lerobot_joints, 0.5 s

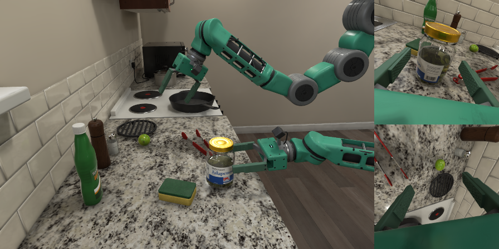R joints 24 17 29 81 40 -119 106, 578 -495 212, 46 -21 -86, 89 6 46, 104. L joints -51 0 16 72 92 33 73, 508 -211 81, 92 -38 -12, -39 -92 0, 104. Torso joints 475. Base. Camera 875 304 459, -36 -84 -40, -92 40 -2
{"right_j1.pos": 24.2, "right_j2.pos": 16.5, "right_j3.pos": 29.0, "right_j4.pos": 81.2, "right_j5.pos": 40.4, "right_j6.pos": -119.1, "right_j7.pos": 105.5, "right_grip.pos": 100, "left_j1.pos": -50.9, "left_j2.pos": -0.2, "left_j3.pos": 16.3, "left_j4.pos": 71.9, "left_j5.pos": 92.2, "left_j6.pos": 33.0, "left_j7.pos": 73.1, "left_grip.pos": 100, "t1.pos": 475.1, "forward.pos": 0.0, "left.pos": 0.0, "turn_left.pos": 0.0}

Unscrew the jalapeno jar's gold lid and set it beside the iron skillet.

{"right_j1.pos": 24.2, "right_j2.pos": 16.5, "right_j3.pos": 29.0, "right_j4.pos": 81.2, "right_j5.pos": 40.5, "right_j6.pos": -119.2, "right_j7.pos": 105.6, "right_grip.pos": 100, "left_j1.pos": -48.2, "left_j2.pos": 10.5, "left_j3.pos": 12.6, "left_j4.pos": 62.4, "left_j5.pos": 89.1, "left_j6.pos": 29.3, "left_j7.pos": 78.6, "left_grip.pos": 100, "t1.pos": 475.1, "forward.pos": 0.0, "left.pos": 0.0, "turn_left.pos": 0.0}
